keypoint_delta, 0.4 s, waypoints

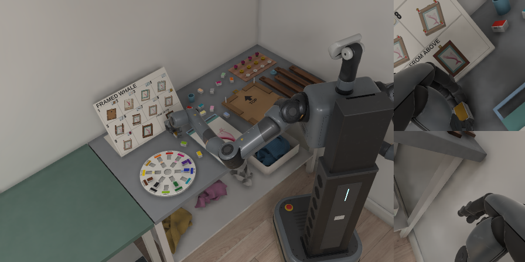R 626 1523 1422, -1 100 1, 28 -1 96, 96, tips 17 -13 122, 29 106 123, 6 107 125, -18 107 121. L -247 1432 1373, 0 100 0, 55 0 -84, 28, tips 17 -23 123, 25 -68 124, 6 -67 125, -13 -40 66. Base. Camera 2252, -7 72 69, 100 10 0

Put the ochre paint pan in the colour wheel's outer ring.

R500499500t500500500r500500500 L496490492491500514509500486t501487497i500504499m500506498r500500497 B500500500
